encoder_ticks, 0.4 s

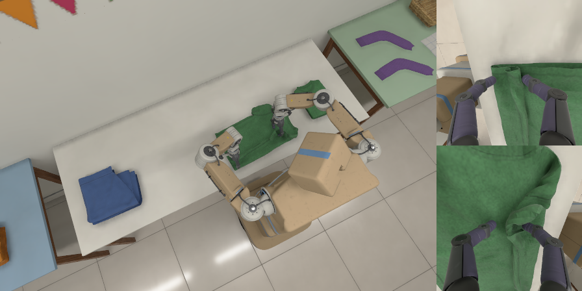R joints 92 2 -121 67 -67 23 -24, 392 -135 35, -21 0 -98, -98 0 21, 46, tips 0 -32 146, 0 31 147. L joints 93 18 -118 96 -65 11 -14, 328 187 33, -21 0 -98, 98 0 -21, 46, tips 0 32 146, 0 -31 146. Torso joints 498. Base. Camera -10 423 1512, 30 -12 -94, -44 -90 -2
3096,2075,676,2814,1291,2314,1777,46,0,-32,146,0,31,147,3106,2258,708,3138,1303,2170,1891,46,0,32,146,0,-31,146,498,0,0,2048

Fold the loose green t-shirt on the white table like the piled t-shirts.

3101,2087,686,2849,1295,2278,1800,46,0,-32,146,0,31,147,3108,2267,712,3165,1309,2140,1906,47,0,32,146,0,-31,146,498,0,0,2048
